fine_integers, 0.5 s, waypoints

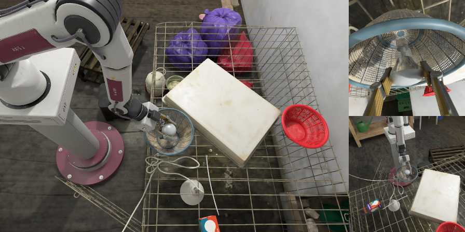R 547 -82 706, 67 -10 -73, 15 99 0, 60. Camera 494 -389 1510, 8 43 -90, 100 -1 8
54731,-8178,70564,1832,23869,-686,5960

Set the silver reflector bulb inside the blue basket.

54649,-8183,68156,1832,23880,-686,5669
